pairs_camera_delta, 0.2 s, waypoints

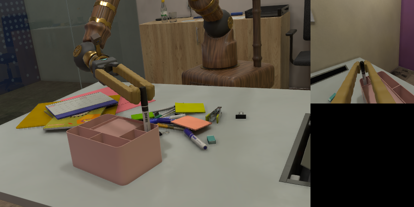R -36 -27 864, 54 37 -76, -84 25 -48, 15. Camera 425, -10 -94 -31

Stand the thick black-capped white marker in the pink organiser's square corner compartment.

position x=+3 y=+32 z=+10 rotation rx=+0.1 ry=+0.0 rz=+0.0 grip=-15
